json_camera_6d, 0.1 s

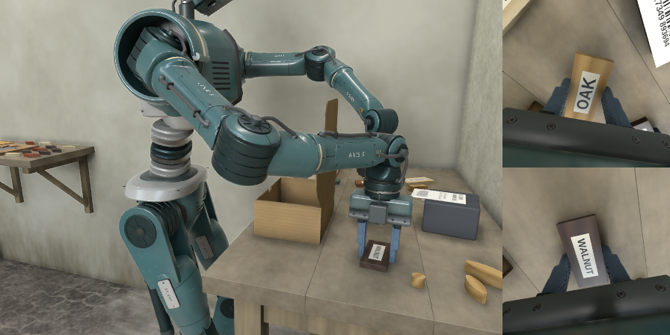R 252 170 710, 1 97 23, 89 10 -44, 48. L 312 93 893, 1 97 23, 28 22 -93, 48. Base. Camera 346, -1 -97 -23
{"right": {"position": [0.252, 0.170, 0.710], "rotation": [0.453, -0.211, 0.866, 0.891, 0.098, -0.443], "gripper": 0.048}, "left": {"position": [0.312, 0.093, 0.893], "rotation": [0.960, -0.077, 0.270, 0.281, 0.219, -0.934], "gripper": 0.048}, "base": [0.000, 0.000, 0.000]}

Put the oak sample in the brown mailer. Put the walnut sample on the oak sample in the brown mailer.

{"right": {"position": [0.252, 0.171, 0.710], "rotation": [0.453, -0.208, 0.867, 0.891, 0.097, -0.443], "gripper": 0.038}, "left": {"position": [0.318, 0.039, 0.883], "rotation": [0.964, -0.073, 0.254, 0.264, 0.221, -0.939], "gripper": 0.038}, "base": [0.000, 0.000, 0.000]}
